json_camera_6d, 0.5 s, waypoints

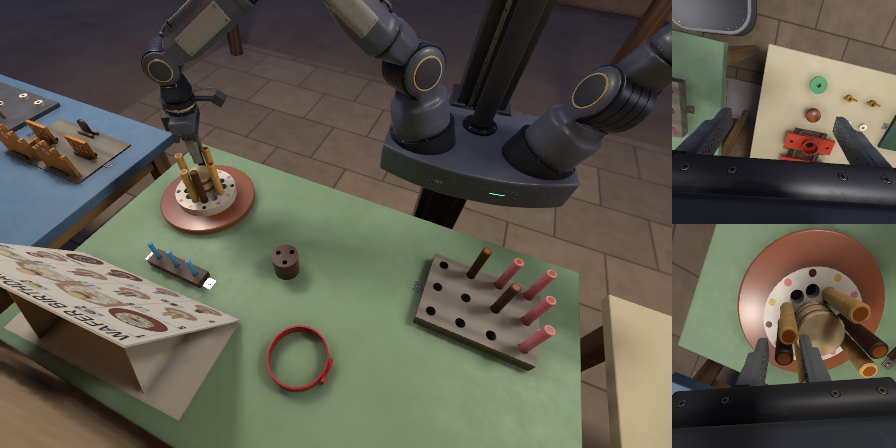R -341 -175 813, -3 62 78, 19 77 -61, 32. L 706 33 505, -3 62 78, 96 24 -16, 110. Base. Camera 659, 3 -62 -78
{"right": {"position": [-0.341, -0.175, 0.813], "rotation": [0.981, -0.130, 0.145, 0.191, 0.771, -0.608], "gripper": 0.032}, "left": {"position": [0.706, 0.033, 0.505], "rotation": [0.284, -0.745, 0.604, 0.958, 0.239, -0.156], "gripper": 0.110}, "base": [0.000, 0.000, 0.000]}

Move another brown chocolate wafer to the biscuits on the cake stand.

{"right": {"position": [-0.329, -0.212, 0.766], "rotation": [0.981, -0.128, 0.146, 0.191, 0.770, -0.608], "gripper": 0.032}, "left": {"position": [0.707, 0.033, 0.505], "rotation": [0.284, -0.744, 0.605, 0.958, 0.239, -0.155], "gripper": 0.110}, "base": [0.000, 0.000, 0.000]}
